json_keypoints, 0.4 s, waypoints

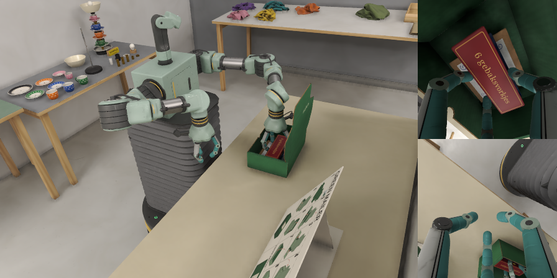R 361 -270 132, 0 1 -100, -6 100 1, 40, tips 0 -28 146, 24 14 146, -24 14 146. L 549 -1 51, 0 0 -100, 100 0 0, 65, tips 0 49 147, 31 -19 146, -32 -19 146. Base. Camera 899 -1057 878, -44 69 -58, 87 49 -8
{"right": {"points": [361.0, -271.6, 252.1, 362.9, -300.2, 131.8, 359.1, -240.4, 132.5], "thumb": [0.0, -28.2, 146.3], "index": [24.4, 13.9, 146.2], "middle": [-23.8, 13.9, 146.1]}, "left": {"points": [549.3, -1.9, 170.9, 591.6, -1.3, 50.8, 506.2, -1.6, 51.1], "thumb": [0.0, 49.0, 146.6], "index": [30.7, -19.2, 145.8], "middle": [-31.6, -18.9, 146.0]}, "base": [0.0, 0.0, 0.000]}

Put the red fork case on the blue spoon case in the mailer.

{"right": {"points": [361.0, -271.5, 252.1, 362.8, -296.8, 131.8, 359.4, -243.9, 132.4], "thumb": [0.0, -25.2, 145.2], "index": [20.4, 11.9, 145.2], "middle": [-19.8, 11.9, 145.1]}, "left": {"points": [549.2, -1.5, 169.9, 584.5, -1.0, 49.9, 513.6, -1.3, 50.0], "thumb": [0.0, 45.0, 146.6], "index": [30.7, -16.2, 145.8], "middle": [-31.6, -15.9, 146.0]}, "base": [0.1, -0.1, 0.000]}
